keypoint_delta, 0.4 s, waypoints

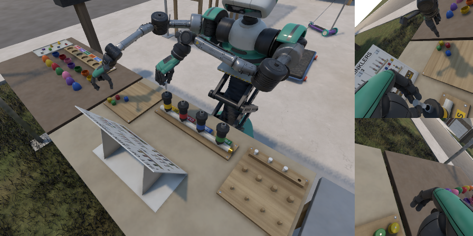R -425 593 792, -1 100 0, -100 -1 -2, 59, tips 15 10 125, 24 84 126, 7 84 125, -10 40 66, -22 39 59. L -72 491 687, -1 100 1, 97 0 25, 8, tips 15 -35 124, 24 -56 125, 6 -58 125, -10 -41 60, -22 -41 55. Base. Camera 699, -3 73 68, 100 3 0

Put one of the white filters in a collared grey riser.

R500500500505500500496500500t500500500i500500500l500500500 L498515504498500489512500493t500495499i499502499m500502499r500500500l500500500 B500500500
